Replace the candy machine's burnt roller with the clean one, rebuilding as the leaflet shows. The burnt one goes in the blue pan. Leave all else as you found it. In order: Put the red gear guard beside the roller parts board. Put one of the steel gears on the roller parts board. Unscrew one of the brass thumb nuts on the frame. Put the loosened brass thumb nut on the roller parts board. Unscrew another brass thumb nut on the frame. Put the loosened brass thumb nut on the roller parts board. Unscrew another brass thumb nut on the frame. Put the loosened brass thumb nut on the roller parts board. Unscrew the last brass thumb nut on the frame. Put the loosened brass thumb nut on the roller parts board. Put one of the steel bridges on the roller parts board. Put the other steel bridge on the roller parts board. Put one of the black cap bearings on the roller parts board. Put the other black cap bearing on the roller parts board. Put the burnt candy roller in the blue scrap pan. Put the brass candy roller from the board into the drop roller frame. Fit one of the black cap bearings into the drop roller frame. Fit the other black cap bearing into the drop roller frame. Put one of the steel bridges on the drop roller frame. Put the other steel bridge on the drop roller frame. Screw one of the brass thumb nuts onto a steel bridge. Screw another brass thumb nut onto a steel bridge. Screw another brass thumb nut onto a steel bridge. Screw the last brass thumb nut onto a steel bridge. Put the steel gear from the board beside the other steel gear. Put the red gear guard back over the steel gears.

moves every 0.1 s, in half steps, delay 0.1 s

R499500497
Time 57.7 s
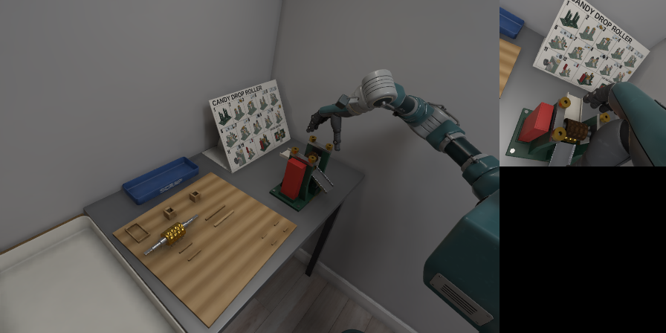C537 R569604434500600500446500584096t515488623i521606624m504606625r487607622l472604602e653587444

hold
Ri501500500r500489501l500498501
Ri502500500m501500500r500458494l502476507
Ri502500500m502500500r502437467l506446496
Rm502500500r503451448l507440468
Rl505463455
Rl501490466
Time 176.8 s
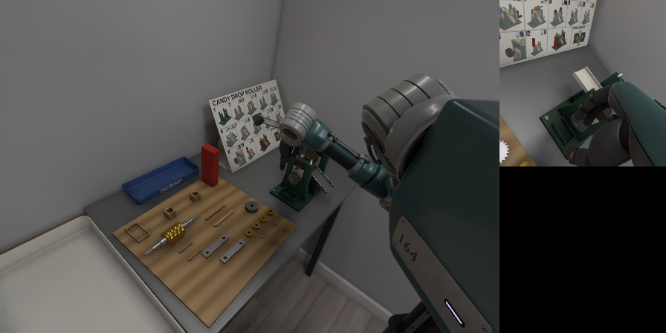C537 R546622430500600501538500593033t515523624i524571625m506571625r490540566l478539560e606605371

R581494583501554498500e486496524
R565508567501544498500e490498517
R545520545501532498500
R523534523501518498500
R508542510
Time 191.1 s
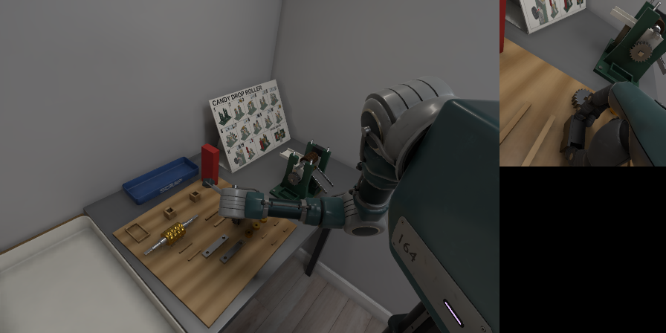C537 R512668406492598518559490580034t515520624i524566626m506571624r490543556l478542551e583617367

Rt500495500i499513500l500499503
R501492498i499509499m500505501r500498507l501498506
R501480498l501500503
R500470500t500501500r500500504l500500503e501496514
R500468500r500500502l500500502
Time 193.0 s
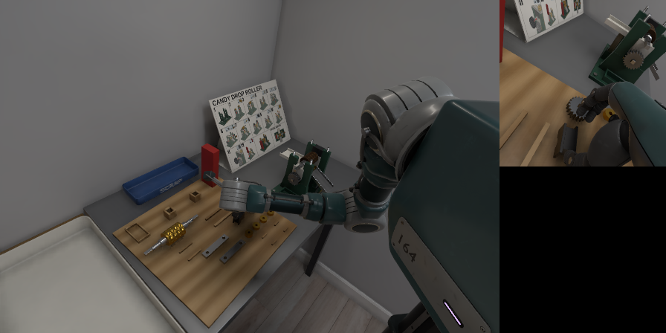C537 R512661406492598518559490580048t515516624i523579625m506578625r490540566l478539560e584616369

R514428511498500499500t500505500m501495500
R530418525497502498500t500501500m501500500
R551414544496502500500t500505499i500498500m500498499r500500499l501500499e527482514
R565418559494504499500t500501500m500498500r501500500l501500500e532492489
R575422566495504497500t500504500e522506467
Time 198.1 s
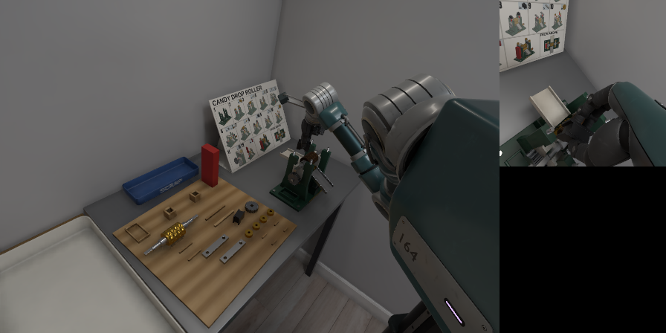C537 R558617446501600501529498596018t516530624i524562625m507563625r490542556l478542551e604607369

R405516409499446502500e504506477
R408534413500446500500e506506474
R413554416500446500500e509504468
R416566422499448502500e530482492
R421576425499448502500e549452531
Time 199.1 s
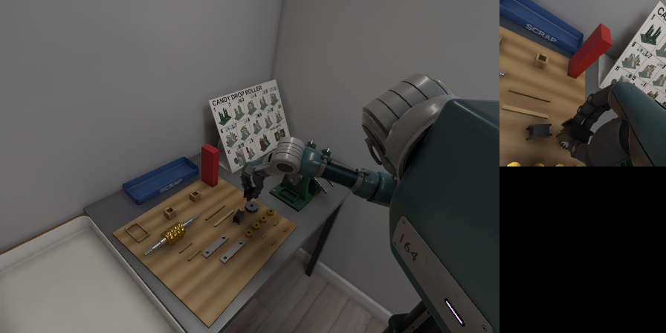C537 R515643406500600501442500582018t516530624i524562625m507563625r490542556l478542551e611603368

R442578445499462502500
R463580464499474502500
R481572482499486502500
R492554493
R499532497
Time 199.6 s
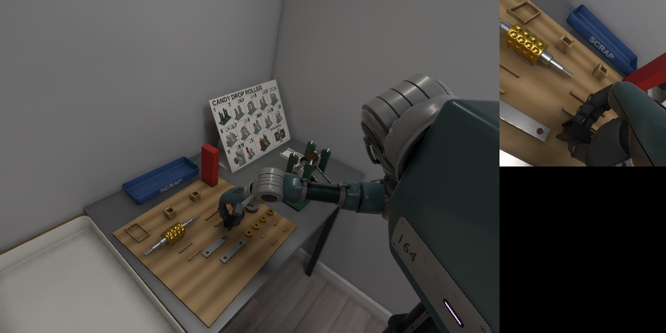C537 R503664394501600500421500562018t516530624i524562625m507563625r490542556l478542551e604607369

R501514498
hold
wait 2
R500498500t501510498i499495499m500495499
Rt499500500i500499500m500499500
Rt500499500i500501500m500501500
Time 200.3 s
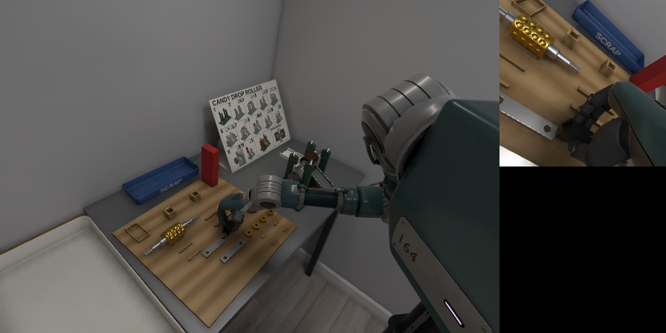C537 R503666394500600500421500562019t516529624i523563625m507563625r490542556l478542551e604607369

Rt500499500i500502500m500502500
R499498497t500499500i500503500m500502500
R499494497t500498500i500503500m500503500
R499478497t500492500i500508500m500509500r500500503l500499503
R502458501t500487500i500513500m500514500r500499504
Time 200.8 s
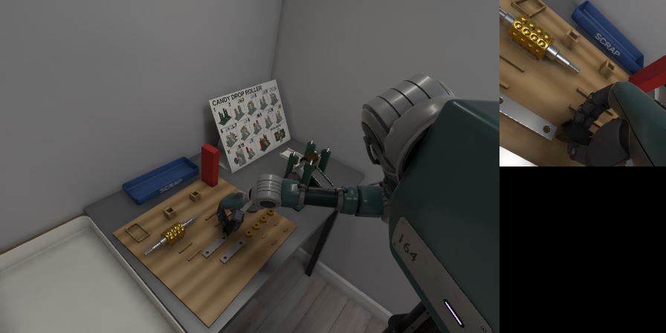C537 R503666394500600500421500562026t515526624i524567625m507566625r490542556l478542551e604607369

R511436509i500512500m500512500r500498507l501498506
R524424521l501499503e527462537
R547422542501502498500r500500504l500500503e545442541
R566426558r500500502l500500502
R576428568500502500500r500500502e563436507
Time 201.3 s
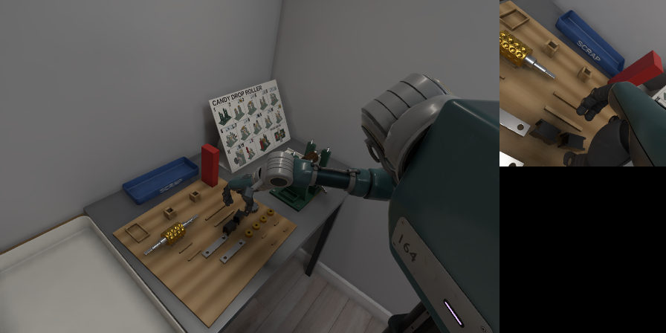C537 R509649401500600500422500562051t515514624i524580625m507580625r490540564l478540557e610600375

R578428572r500500502l500500501e555466470
R579430570500502500500l500500501e544484454
R579430570e542466476
R580432573501504498500l501499501e536464486
R580436578e519494476
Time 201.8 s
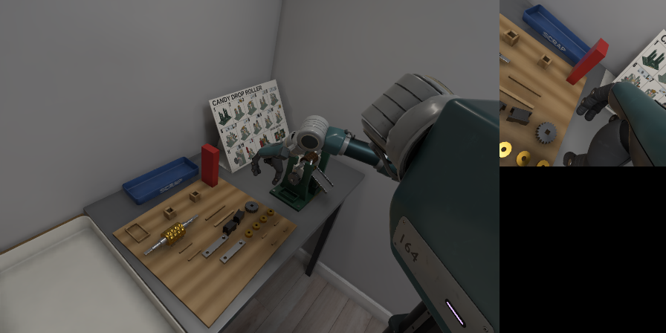C537 R530631419500600500422500563052t515514624i524580625m507580625r490540566l478540559e623589370

R584450578e494532464
R587466580500502500500e487534471
R593484583e483528485
R593494586500502500500e489512503
R590500584501504498500e487510513
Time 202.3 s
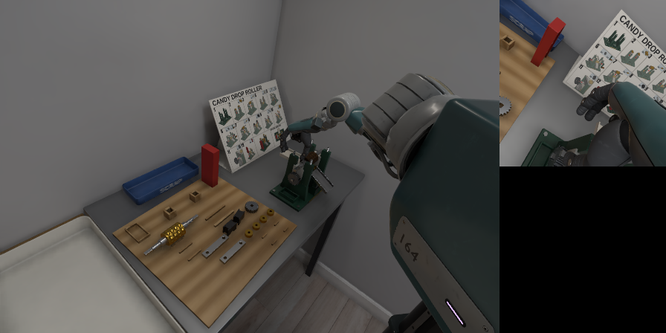C537 R555621441500600500424500565052t515514624i524580625m507580625r490540566l479539559e623593364

R586500579e485506521
R567508563e486504520
R549520543e494500515
R526542523
R509560508
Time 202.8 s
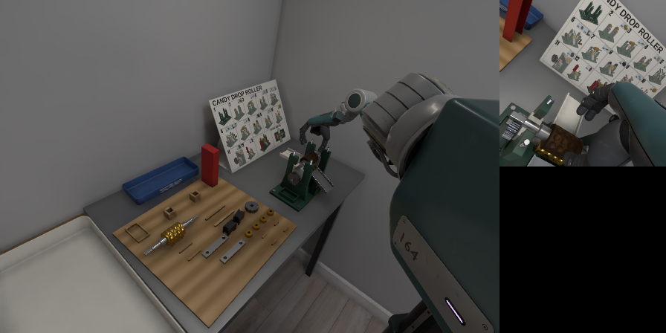C537 R571624456500600500425500566052t515514624i524580625m507580625r490540566l479539559e621593367

R500562500
R497550498
R498528496
hold
R499500497
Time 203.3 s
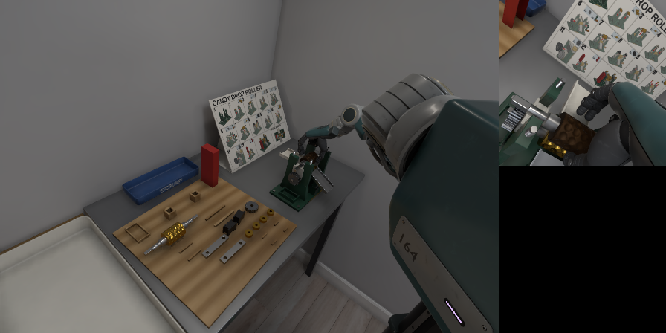C537 R571636456501600501425500566052t515514624i524580625m507580625r490540566l479539559e619597365

hold
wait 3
R495496497
hold
hold
hold
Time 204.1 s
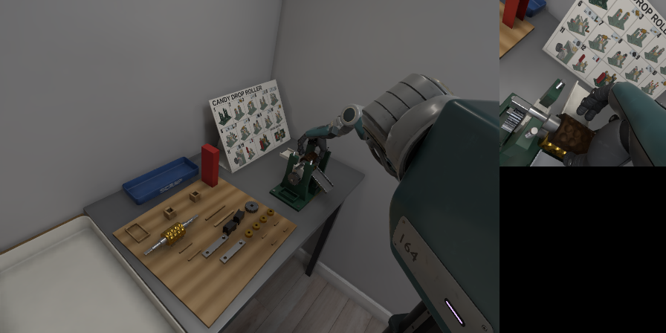C537 R571636456501600501425500566052t515514624i524580625m507580625r490540566l479539559e619597365

R499510497t500503500i500497500m500497500
R499518497499502502500t500505500i500495500m500495500
R500522496t500505500m500495500
R499516497t500504500i500495500m500495500
Rt499500500i500495500m500495500
Ri500500501m500499500
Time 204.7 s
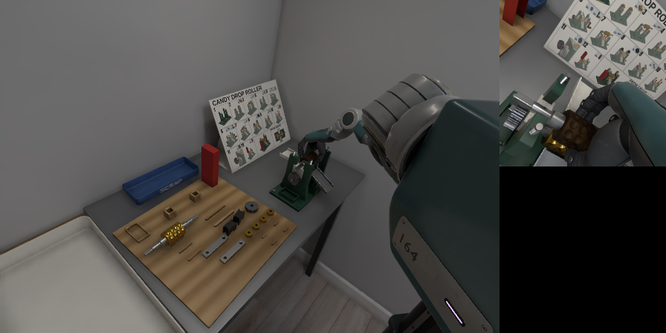C537 R571639456500600500426500567042t515518624i524575625m507575625r490540566l479539559e618598365

R499500497t501519496i499493498m499492497r500500498l500500499
Rt504537488i498484496m499484494r500500497l500500497
Rt506547480i498477493m499478491l501500497
Rt505545481r500500497
Rt505546480i498475493m499476491r500500497l501501498
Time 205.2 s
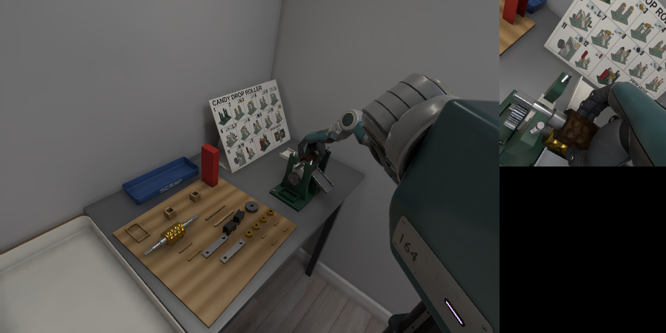C537 R571640456500600500426500567037t515521624i524573625m507573625r490540564l479539557e618598364

Rr500500497l500500498
Rr500500497l500500498
R497496498r500500497l500500498
R498476496
R498452496t506547479r500501498l500501498
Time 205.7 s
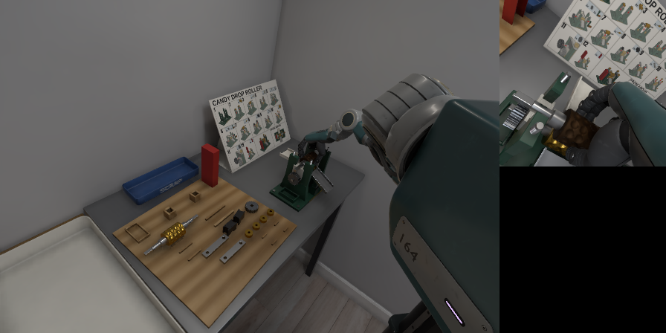C537 R571640456500600500426500567037t515521624i525572625m507573625r491540559l479539554e618598364

R498426499
R497408498
R494410494i496476492r499501499l500501499
R485420491e495494520
R461448479e472522511
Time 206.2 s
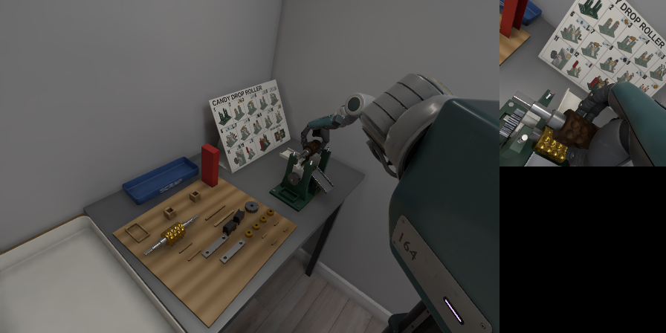C537 R571623456500600500426500567037t515521624i524573625m507573625r490541557l478541551e621593368

R434470466r500501499l500501500
R407488449
R390492439
R378494435
R377494434e450534517
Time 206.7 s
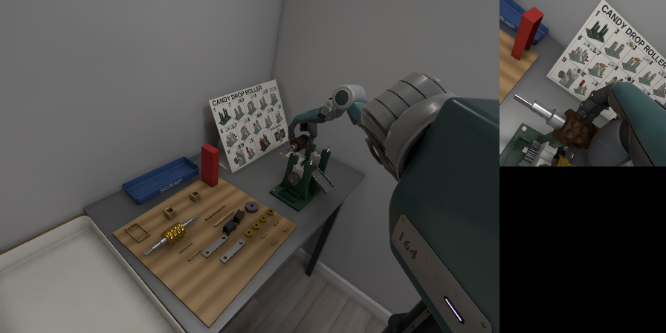C537 R554618447500600500426500567037t515520624i523573625m507573625r490542556l478542551e616598368

R376494435
R377494434
R378492435
R378492435
R376492443
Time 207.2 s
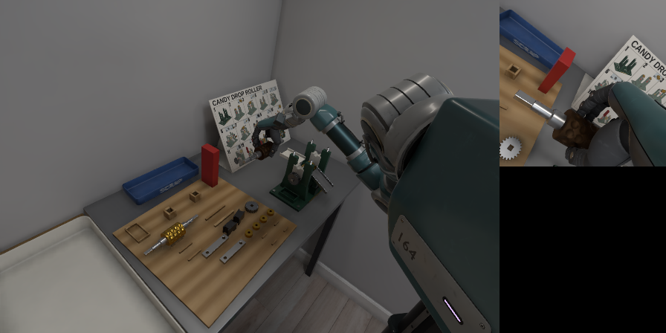C537 R523619432500600500426500567037t515520624i523573625m507573625r490542556l478542551e602606373

R372494454
R366496474
R366496495
R369496517
R374496537
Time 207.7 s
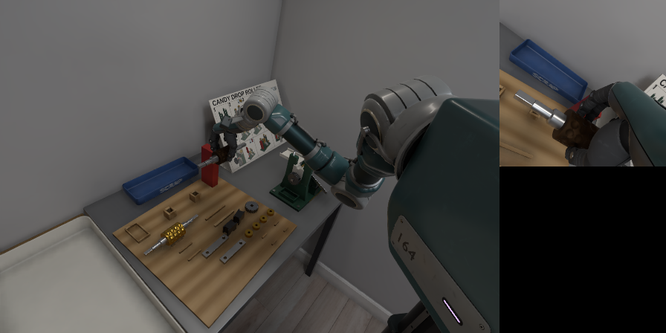C537 R490620423500600500426500567037t516520624i523573625m507573625r490542556l478542551e578609385

R378498553
R383498561
R385496564
R386496563
R394498558
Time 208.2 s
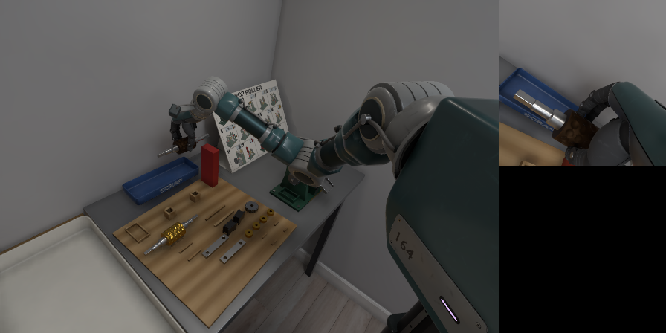C537 R459621436501600500426501567037t516520624i523573625m507573625r490542556l478542551e551602396

R408508550
R437530535502502504500
R465558519
R488584505501500503500
R498598499
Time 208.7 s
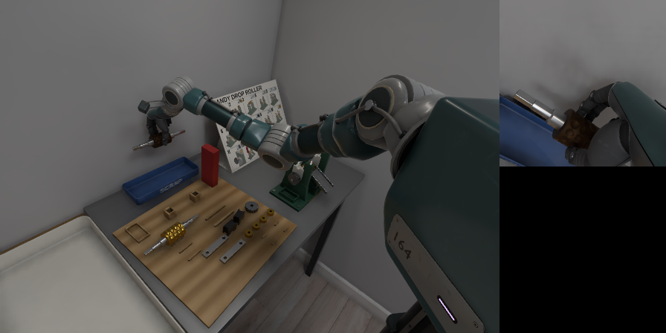C537 R438629448501600500427500568037t516521624i523573625m507573625r490542556l478542551e532594397

R503604495
R503600495
R503580495
R503556495
R503526495
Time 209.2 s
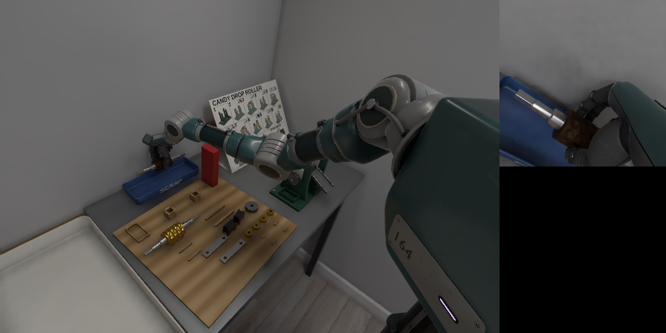C537 R438655449500600500426500567037t516520624i523573625m507573625r490542556l478542551e529598392

R503504495
R504490498
hold
hold
hold
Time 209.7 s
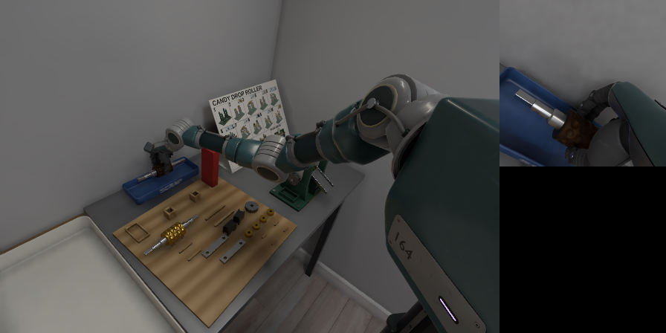C537 R438659448500600500426500567037t516520624i523573625m507573625r490542556l478542551e528598391

hold
R507488497
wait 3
R500504496500498500500t504547479r500501499
R498520496500496500500
R499532495500496500500
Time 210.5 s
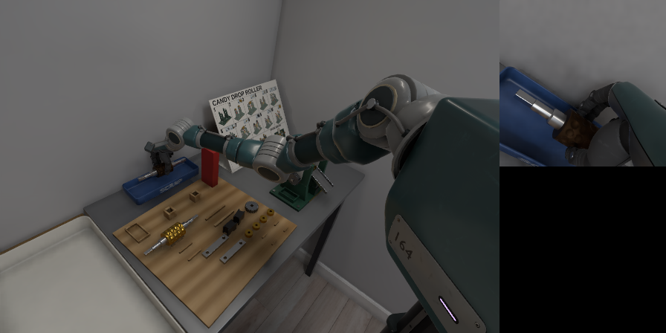C537 R438660448500600500426500567037t516520624i523573625m507573625r490543556l478542551e528598391

R499532497
R502524497502498501500
R503514495
R503504495
hold
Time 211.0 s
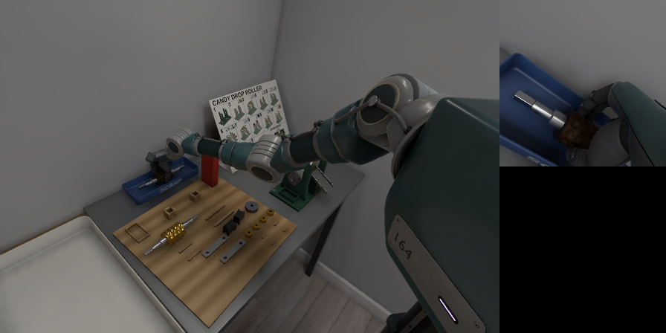C537 R438669448500600500424500565037t515520624i523572625m507573625r490543556l478542551e524598389

hold
R504498498t503537487i499482495m499482494
Rt501513498i500494499m500494499
Rt500499500i500501500m500501500
R504496498t500499500i499502500m500501500
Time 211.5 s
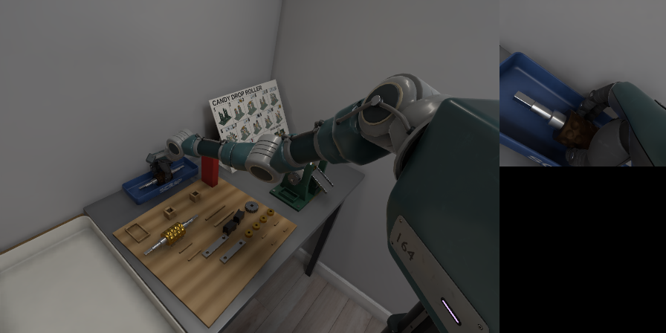C537 R437669448499600501424499565040t515518625i524573625m507573626r490543556l478542551e523597389

Rt500499500i499502500m500503500
R504494498i500502500m500503500
R504478498t500496499i500505500m500507500r500499501l500499501
R505458496t500493499i500507500m500512500r500499502l500500503
R510442483t500495500i500504500r500498506l500499504
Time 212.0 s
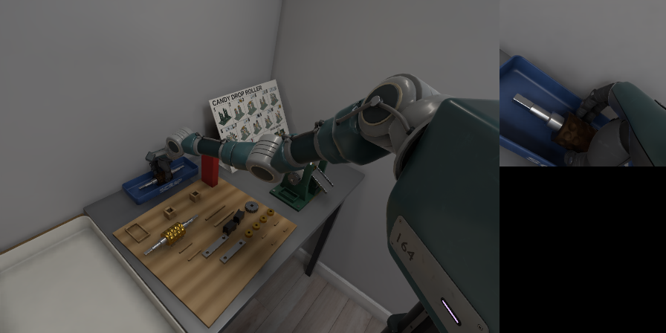C537 R437666448499600501424499565048t515515624i523578625m507578626r490542556l478541552e524597389

R517440464t500499500m500502500r500499504l501497504
R527454435t500502500m500497500r500497504l501498504
R537470410498498499500r500498503l501499504
R545482389r500499503l500500502
R547482381498496499500l500500502
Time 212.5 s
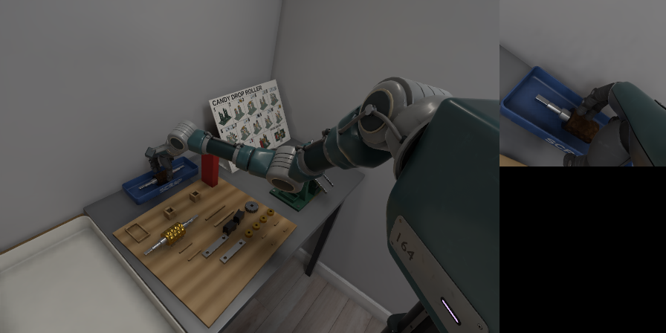C537 R443655435499600501424499565053t515513624i523581625m507581626r490539563l479539558e537604389

R549482378r500501502
R549482378
R549482375499498497500
R547484377499496497500r500500501
R546484383
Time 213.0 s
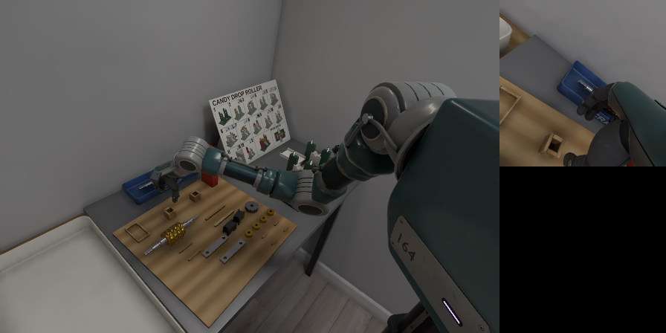C537 R455650402500600501422499563053t515513624i523581625m507581626r490540566l478539560e556616377

R542490395
R533510417498498499500
R523534442
R511548469
R505548487
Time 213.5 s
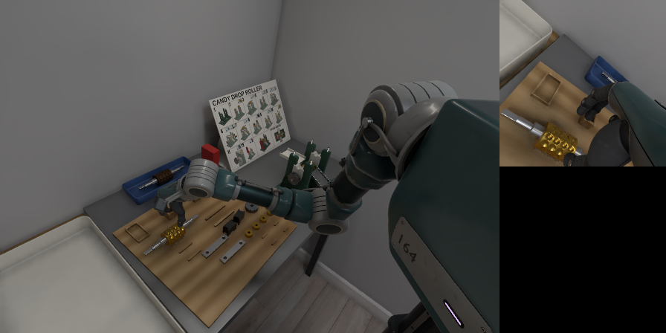C537 R462652384500600501422500562053t515513624i523581625m507581626r490540566l478539560e562619369

R502530497
hold
hold
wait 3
R500500500
hold
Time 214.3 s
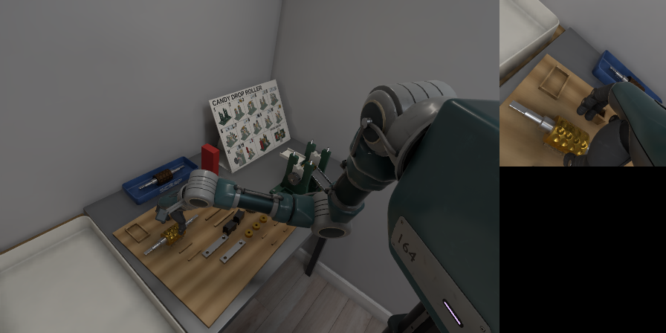C537 R462658383500600500422500562053t515513624i523581625m507581626r490540566l478539560e564620367

hold
hold
R501512498
R501528498
R501536498
R501530498502498501500
